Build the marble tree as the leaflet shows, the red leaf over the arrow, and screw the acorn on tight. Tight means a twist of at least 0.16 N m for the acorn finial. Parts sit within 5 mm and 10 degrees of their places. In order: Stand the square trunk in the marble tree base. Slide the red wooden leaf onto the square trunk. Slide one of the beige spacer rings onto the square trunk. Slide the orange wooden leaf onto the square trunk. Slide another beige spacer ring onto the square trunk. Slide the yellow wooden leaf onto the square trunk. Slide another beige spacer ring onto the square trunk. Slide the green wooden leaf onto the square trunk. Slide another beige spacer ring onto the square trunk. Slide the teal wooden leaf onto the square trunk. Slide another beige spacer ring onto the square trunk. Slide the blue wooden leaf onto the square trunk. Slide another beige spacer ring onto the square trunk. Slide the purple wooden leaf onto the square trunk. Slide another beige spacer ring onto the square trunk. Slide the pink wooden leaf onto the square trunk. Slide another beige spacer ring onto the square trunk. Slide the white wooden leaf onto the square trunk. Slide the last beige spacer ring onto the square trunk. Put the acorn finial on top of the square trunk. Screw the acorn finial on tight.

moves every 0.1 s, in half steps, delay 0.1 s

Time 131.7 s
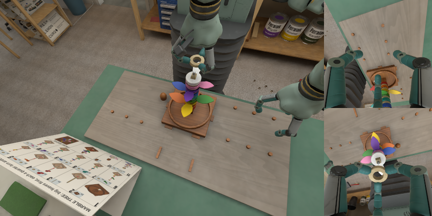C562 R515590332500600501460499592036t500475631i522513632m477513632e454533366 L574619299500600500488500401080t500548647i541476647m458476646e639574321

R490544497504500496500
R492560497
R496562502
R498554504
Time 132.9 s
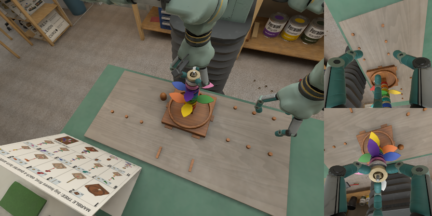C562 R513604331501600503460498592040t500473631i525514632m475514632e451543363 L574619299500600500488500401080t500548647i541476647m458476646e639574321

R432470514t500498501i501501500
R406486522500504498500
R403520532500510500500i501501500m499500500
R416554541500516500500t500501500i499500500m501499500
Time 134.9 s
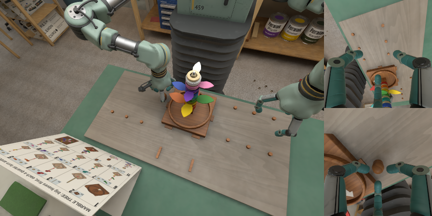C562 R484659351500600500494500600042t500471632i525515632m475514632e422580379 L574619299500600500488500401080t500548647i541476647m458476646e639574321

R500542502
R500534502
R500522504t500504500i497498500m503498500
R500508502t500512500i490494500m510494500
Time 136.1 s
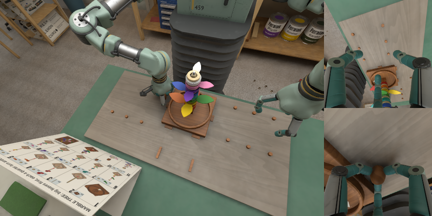C562 R484665351500600500494500600028t500478631i519511631m481511631e423585379 L574619299500600500488500401080t500548647i541476647m458476646e639574321

R493418505500490500500
R483396513500468500500m508495496
R474382520500446500500
R476366518500420500500
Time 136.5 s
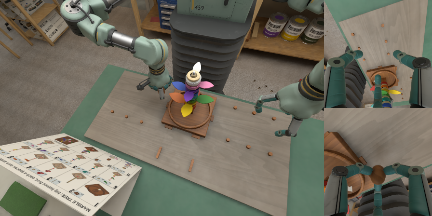C562 R482651352500600500483500599028t500478631i519511632m481511631e421577381 L574619299500600500488500401080t500548647i541476647m458476646e639574321

R489356511500406500500
R519348490500396500500
R549348470502392500500
R575348452502392500500
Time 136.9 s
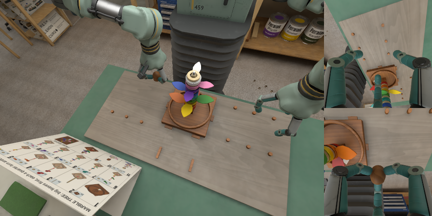C562 R481627352500600499433501574028t500478631i519511632m481510631e419556385 L574619299500600500488500401080t500548647i541476647m458476646e639574321

R585348447502392500500
R589354446500392500500
R587366445500392500500
R587396447500392500500
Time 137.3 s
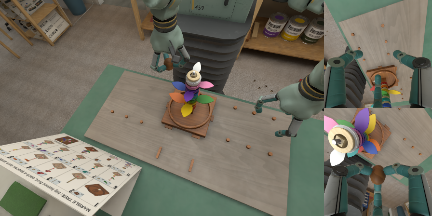C562 R496601343500600501402500518028t500478631i519511632m481510631e433537379 L574619299500600500488500401080t500548647i541476647m458476646e639574321

R583430449500394498500
R572466454500406498500
R558486463498424498500
R536496477498452500500
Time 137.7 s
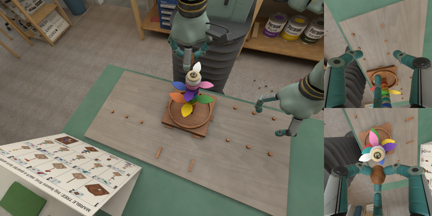C562 R510589334500600501409500459028t500478631i519511632m481510631e449527372 L574619299500600500488500401080t500548647i541476647m458476646e639574321

R519498492498474500500
L498496504
hold
hold
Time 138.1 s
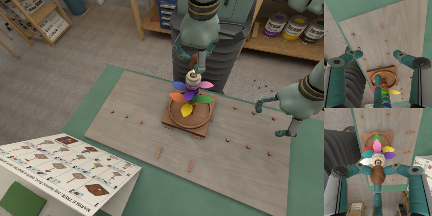C562 R514589331500600500417500444028t500478631i519511632m481510631e455527369 L574619299500600500488500401080t500548647i541476647m458476646e639574321

hold
R498508498
R499518494
R499534494
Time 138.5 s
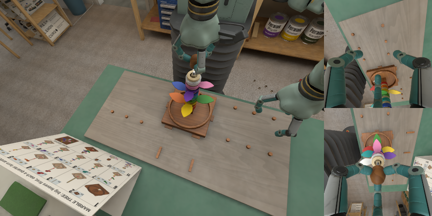C562 R514590331500600500417500444028t500478631i519511632m481510631e455527369 L574619299500600500488500401080t500548647i541476647m458476646e639574321

R500544498
R500542502
R500530504500502500500
R498516504498512500500i492494495
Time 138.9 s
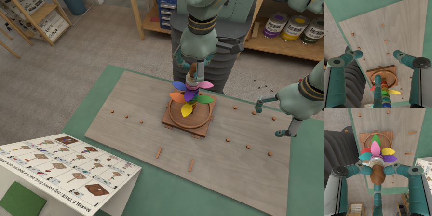C562 R514597330500600500417500445028t500478631i519511632m481510631e454531367 L574619299500600500488500401080t500548647i541476647m458476646e639574321

R498510504500532500500
R498504502500568500500
R500502502500604498500
R500502502498630500500
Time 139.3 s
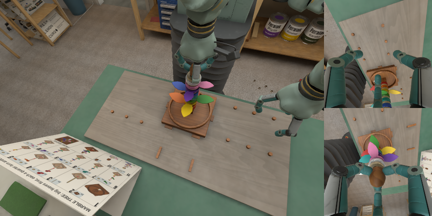C562 R514599330500600500406500467026t500478631i518510631m482511631e454533366 L574619299500600500488500401080t500548647i541476647m458476646e639574321

R498502504498640500500
R498502504500644500500
R498502504500644500500i494496496m506494496
R500502504500646500500
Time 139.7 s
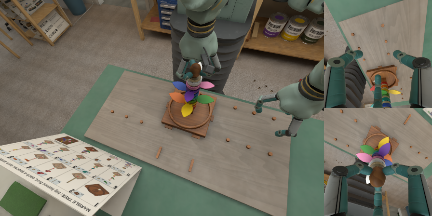C562 R514599330500600500412500547026t500478631i518509631m482511631e453534366 L574619299500600500488500401080t500548647i541476647m458476646e639574321

R500502502500646500500
R500502502500646500500
R498502502500644500500
R498502504500644500500
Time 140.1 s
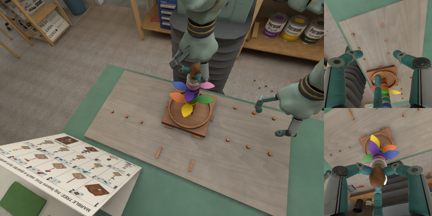C562 R514599330500600500479500598026t500478631i518510631m482510631e453535365 L574619299500600500488500401080t500548647i541476647m458476646e639574321

R498502504500644500500
R498502504500644500500e497524490
R498502504500644500500i494496497m506493497
R498502504500646500500
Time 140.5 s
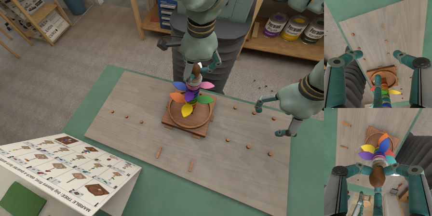C562 R514599330500600500560500580026t500478631i518509630m482510631e452537365 L574619299500600500488500401080t500548647i541476647m458476646e639574321

R500502504500646500500
R500502504500646500500
R500502504500644500500
R498502502500640500500
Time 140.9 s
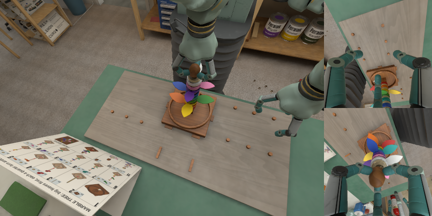C562 R514599330500600500600500505026t500478632i518509630m481509631e452541363 L574619299500600500488500401080t500548647i541476647m458476646e639574321

R498502502500628500500
R500502502500594500500
R500502504500558500500
R500502504500526500500t500507497i495497498
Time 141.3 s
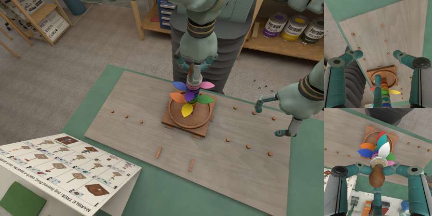C562 R514599330500600500580500440026t500477632i517509630m481509631e452543362 L574619299500600500488500401080t500548647i541476647m458476646e639574321

hold
hold
hold
R500490502500498500500
R500478502500492500500
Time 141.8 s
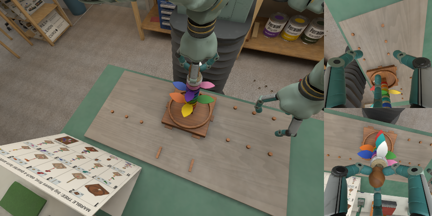C562 R514599330500600500575500434026t500478632i517509630m481509631e452544362 L574619299500600500488500401080t500548647i541476647m458476646e639574321

R500462504500462500500
R499454506500428500500t500508496i496496498m507494495
R499462508500394500500
R501478508500374500500
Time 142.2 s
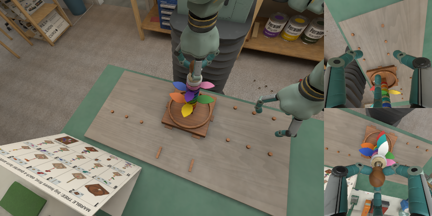C562 R514594330500600500586500450026t500478632i517510631m481509631e452540363 L574619299500600500488500401080t500548647i541476647m458476646e639574321

R501492508500362500500
R499496506500358500500
R500498504500356500500
R500496504500356500500
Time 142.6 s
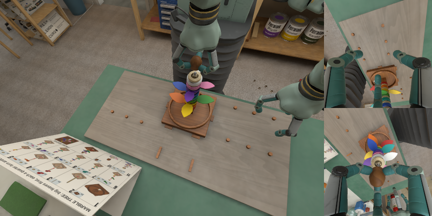C562 R514592331500600500597500526026t500478632i518509631m481509631e453535365 L574619299500600500488500401080t500548647i541476647m458476646e639574321

R500498504502356500500
R500498504500356500500
R498498504500356500500
R498498504500356500500
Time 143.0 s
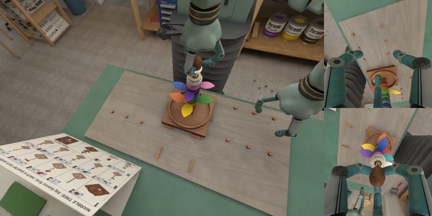C562 R514592331500600500543500590026t500478632i518509631m481509631e454533366 L574619299500600500488500401080t500548647i541476647m458476646e639574321

R498496504500358500500
R500498504500358500500
R500498502500356500500
R500498502500356500500
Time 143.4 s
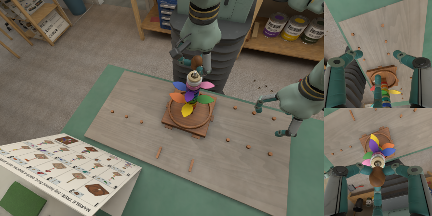C562 R514592331500600500459500591026t500478632i518509631m481509631e454531367 L574619299500600500488500401080t500548647i541476647m458476646e639574321

R500496504500356500500i497496498m506493495
R498496504500356500500
R498498504500356500500
R498498504500360500500
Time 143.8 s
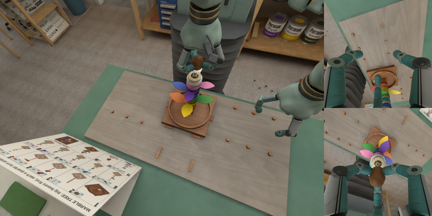C562 R515591331499600500404500528026t500478632i518509631m481509631e455530368 L574619299500600500488500401080t500548647i541476647m458476646e639574321

R500498504500380500500
R500498504500406500500
R500498504500442500500
hold
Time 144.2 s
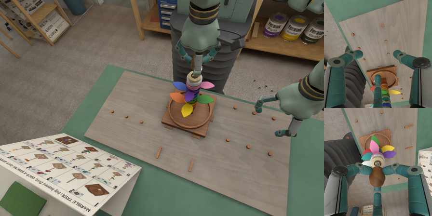C562 R514592331500600499411499455026t500478632i518509631m481509631e455529368 L574619299500600500488500401080t500548647i541476647m458476646e639574321

hold
hold
hold
R498498502t500507495i497497499
R498500502
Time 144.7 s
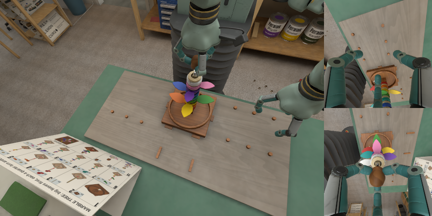C562 R514592331500600500417499444026t500478632i518509631m481509631e455529368 L574619299500600500488500401080t500548647i541476647m458476646e639574321

R498504502
R500508502502500498500
R500510504
R500512504
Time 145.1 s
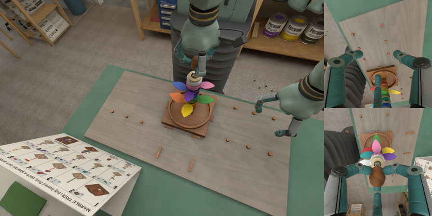C562 R514592331500600500417500445027t500478631i518509632m482509631e455529368 L574619299500600500488500401080t500548647i541476647m458476646e639574321

R500512504
R498512504
R498510504
R498510504
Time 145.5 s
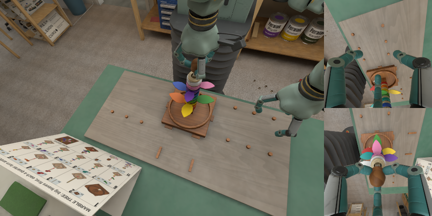C562 R515595331500600501417501445027t500478631i518509632m482509631e454531367 L574619299500600500488500401080t500548647i541476647m458476646e639574321

R500510502
R500510502
R500510502
R498508504
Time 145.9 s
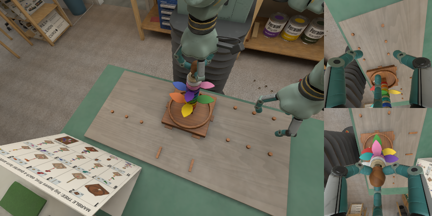C562 R515597331500600501417501445027t500478631i518509632m482509631e454532366 L574619299500600500488500401080t500548647i541476647m458476646e639574321

R498506504
R498506504
R500506504
R500506504
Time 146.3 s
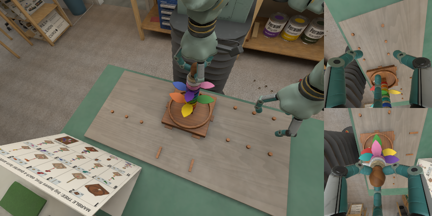C562 R514599331500600501417501445027t500478631i518509632m482509631e454533366 L574619299500600500488500401080t500548647i541476647m458476646e639574321

hold
hold
hold
hold
R500498504498506500500
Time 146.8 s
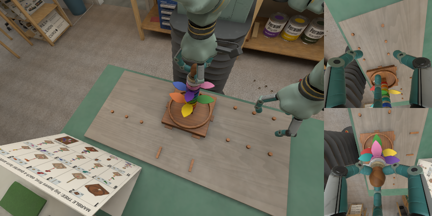C562 R515600331500600501417501445027t500478631i518509632m481509631e454534366 L574619299500600500488500401080t500548647i541476647m458476646e639574321

R498500504498518500500
R498500504498552502500
R498500504500588502500
R500500502500620500500t500507496i497498498m504494497
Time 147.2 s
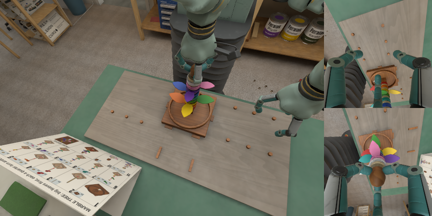C562 R514600331500600500408500460027t500478631i519509632m482510631e453534366 L574619299500600500488500401080t500548647i541476647m458476646e639574321

R500500502500636500500t500505497i499499499m503496498e497520492
R500500502498642500500t500506497i497498498m504495498
R500500504500644500500t500507496i496497498m505494497
R498500504500644500500t500508496i495496497m506493496
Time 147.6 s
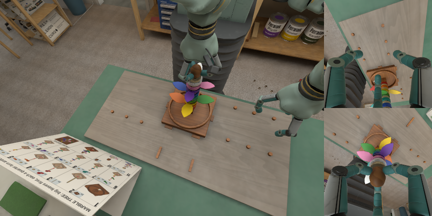C562 R514600331500600500408500538027t500478631i519509632m482510631e453536365 L574619299500600500488500401080t500548647i541476647m458476646e639574321

R498498504500644500500
R500498504500644500500i495497497
R500498502500644500500
R500500502500644500500
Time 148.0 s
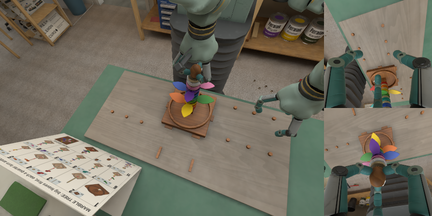C562 R515600331500600500469500595027t500478631i519509632m482510631e453538364 L574619299500600500488500401080t500548647i541476647m458476646e639574321

R498498504500644500500
R500500504500642500500
R500500504500642500500
R500500504500644500500e499526490
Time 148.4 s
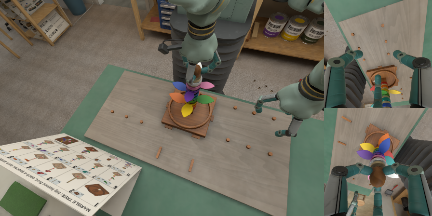C562 R515600331500600500552500585027t500478631i518509632m482510631e452541363 L574619299500600500488500401080t500548647i541476647m458476646e639574321

R500498504500644500500
R498500504502644500500
R498500502500644500500
R500500502500640500500t500507497m506492496
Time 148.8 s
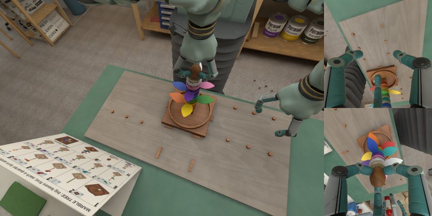C562 R514600331500600500599500515027t500478631i518509632m482510631e451545362 L574619299500600500488500401080t500548647i541476647m458476646e639574321

R500498504500630500500
R500500504500598500500
R500500502500560498500
R500500504500528498500
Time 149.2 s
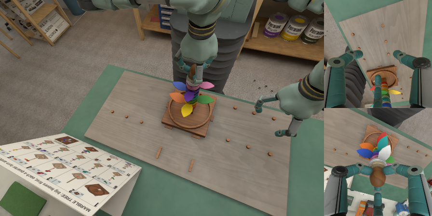C562 R514600331500600500585500447027t500478631i518509632m482510631e451548361 L574619299500600500488500401080t500548647i541476647m458476646e639574321

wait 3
Rt500505498i496498498m505494497
R500498502t500502499i499499499m502498499
Rt500499500i501500500m499500500
Rt500498500i502501500m498501500
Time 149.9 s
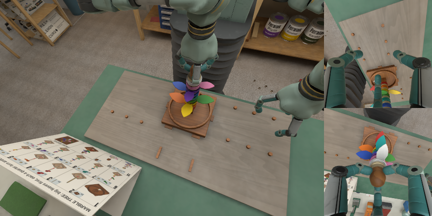C562 R515600331500600500580500440027t500478631i519510632m481510631e451549361 L574619299500600500488500401080t500548647i541476647m458476646e639574321

Rt500497500i503502500m497501500
Rt500497500m497501500
Rm498501500
Ri502502500
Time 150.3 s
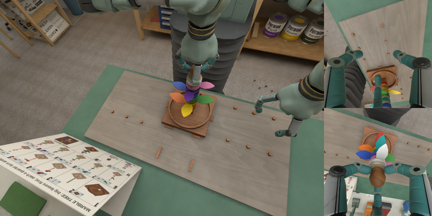C562 R515601331501600500580500441034t500474631i522511632m478512631e451549361 L574619299500600500488500401080t500548647i541476647m458476646e639574321

R498496504500496500500t500499501m499501501
R498496504500476500500m499501501
R498496504500450500500
R498494504500412500500m499501501
R498492504500382500500
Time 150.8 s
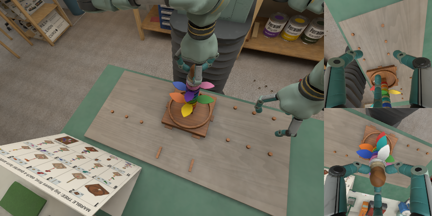C562 R515600331501600500587500451037t500473632i523513632m477513632e451548361 L574619299500600500488500401080t500548647i541476647m458476646e639574321

R498490504498364500500
R498490504498358500500i500501501
R498492504498356500500
R498494504500356500500
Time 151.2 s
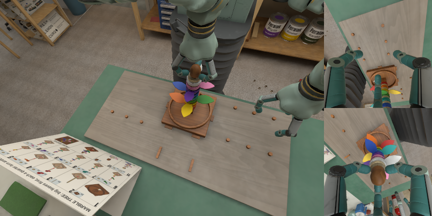C562 R514599331500600500597500524038t500473632i523513632m477513633e451543362 L574619299500600500488500401080t500548647i541476647m458476646e639574321

R498496504500356500500
R500498504500358500500
R500498504500358500500
R500498504500356500500
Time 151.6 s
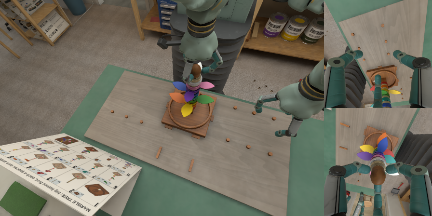C562 R514599331500600500545500589038t500473632i523514633m477513633e452539364 L574619299500600500488500401080t500548647i541476647m458476646e639574321

R498496504500356500500e500496502
R498496504500356498500
R498498504500356498500
R498498502498356498500
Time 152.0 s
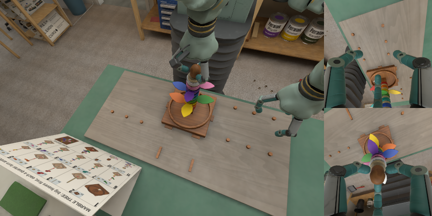C562 R514599331500600501461499592038t500473632i523514633m477513633e452538364 L574619299500600500488500401080t500548647i541476647m458476646e639574321

R500498504498356500500
R500498504498358500500
R500498504500356500500
R498498502500356500500
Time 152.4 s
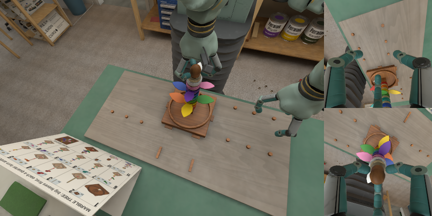C562 R514599331500600500408500540038t500473632i523514633m477513633e453536365 L574619299500600500488500401080t500548647i541476647m458476646e639574321

R498498502500356500500
R498498504500358500500
R500496504500358500500
R500496504500356500500
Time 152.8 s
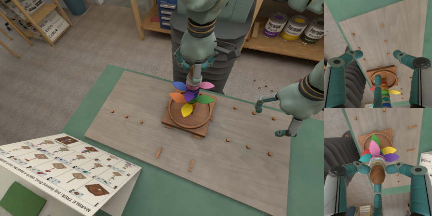C562 R514599331500600500415500447038t500473632i523514633m477513633e453534366 L574619299500600500488500401080t500548647i541476647m458476646e639574321

R500498504500356498500
R500498504500360498500t500504501i496497500m504498500
R498498504500380500500t500508501i493495500m507496500
R498498502500406500500t500502499i496498498m504498498
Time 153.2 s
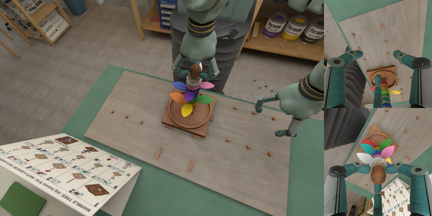C562 R514599331500600500485500401037t500474632i523513633m477513633e454533366 L574619299500600500488500401080t500548647i541476647m458476646e639574321

R500498504500442500500t500504497i493496495m507496495
R500498504500476500500t500506495i490494492m510495492
R500498504500516500500i491494494m510495494
R500498504498550500500t500504498i495496497m506498497
